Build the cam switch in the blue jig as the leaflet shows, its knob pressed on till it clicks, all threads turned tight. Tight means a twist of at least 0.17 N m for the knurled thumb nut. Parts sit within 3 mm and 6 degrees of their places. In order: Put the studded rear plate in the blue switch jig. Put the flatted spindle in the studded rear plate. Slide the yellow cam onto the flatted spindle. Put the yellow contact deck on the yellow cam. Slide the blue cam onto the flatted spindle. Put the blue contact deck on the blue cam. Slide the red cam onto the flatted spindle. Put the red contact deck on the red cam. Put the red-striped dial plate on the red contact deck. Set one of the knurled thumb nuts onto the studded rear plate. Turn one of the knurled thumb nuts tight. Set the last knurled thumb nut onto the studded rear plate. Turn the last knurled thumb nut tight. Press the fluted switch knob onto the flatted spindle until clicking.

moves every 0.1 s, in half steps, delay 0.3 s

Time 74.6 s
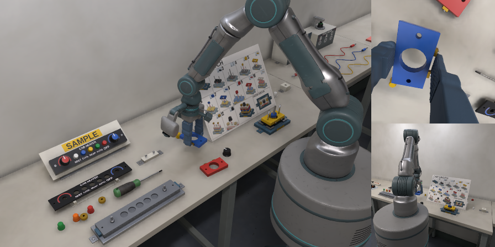C536 R504717528496600496437494423055e561575505

R621490552502458498500
R619490552502446498500
R617490552502440498500
R617490552502436498500
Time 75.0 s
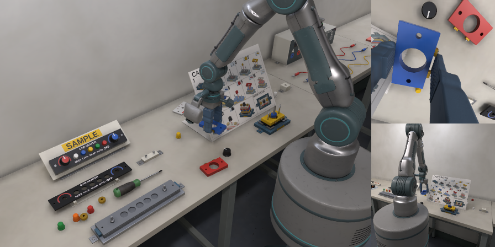C536 R524712537496600495444494417055e572570508

R617490552502434498500
R617490554502432498500
R617492552502432498500
R615490554502434498500
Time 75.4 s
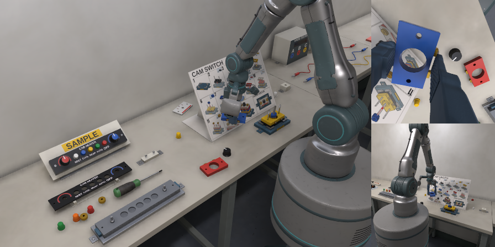C536 R548710548498600495483494402055e584566512

R615490552502438496500
R613494550502446496500
R603498546502454496500
R575506535502470498500
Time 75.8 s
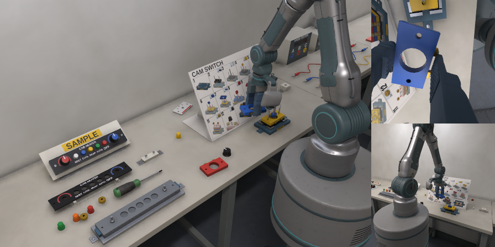C536 R573708560500600495532495405055e596564515

R546512521502484498500
R520510510
hold
hold
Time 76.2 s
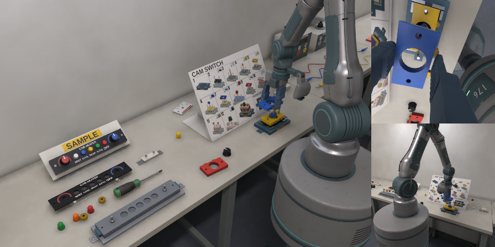C536 R593708569501600496561496421055e605565520

R500498498500498500500
hold
hold
hold
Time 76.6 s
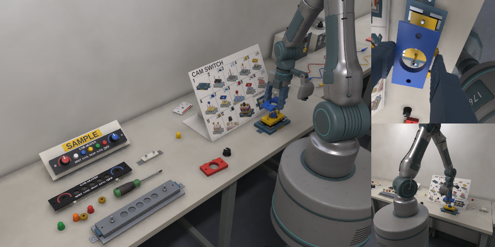C536 R596710571503600496563496423055e605565522

hold
R498498496
hold
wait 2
R504498502
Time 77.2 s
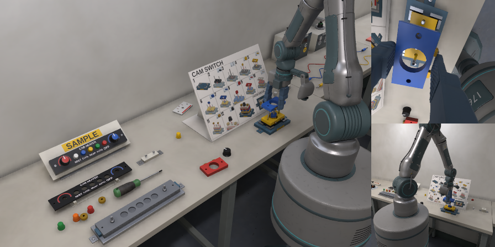C536 R596710571503600496564495423055e605566522

R510502506
R514506510500500498500
R514510510
R508512506
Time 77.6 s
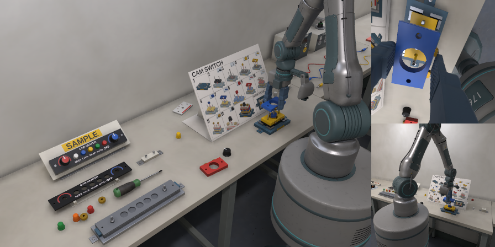C536 R596710571503600496564495423055e605566522

R502512502
R500510498
R500506498
R500504498
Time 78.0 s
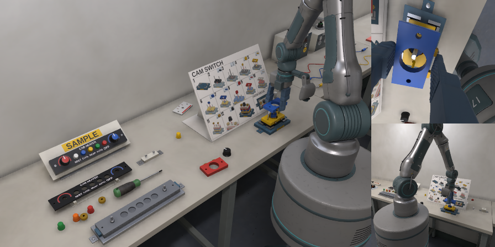C536 R599713573503600496564495423055e606567525

R500504498
hold
R500500498
hold
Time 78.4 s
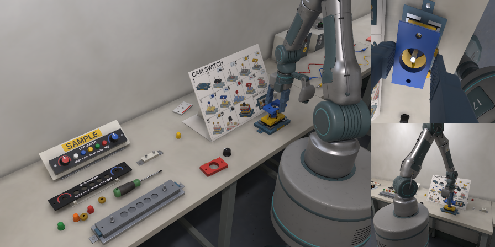C536 R599715573504600496564495423055e605568527

hold
R500508498
R500518498
R498526498
R498528498
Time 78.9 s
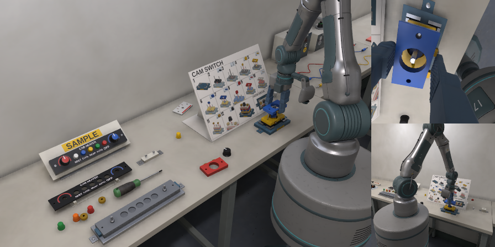C536 R599716573503600496564495423055e605569528

R500528496
R500526498
R500520498
R500512498
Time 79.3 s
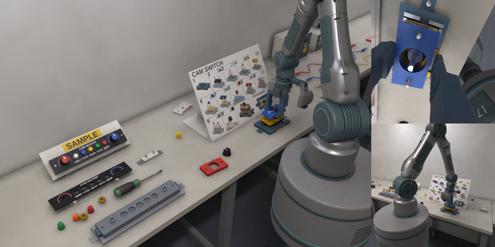C536 R598722573504600496564495423055e604572532

hold
hold
hold
R500500496500500500510
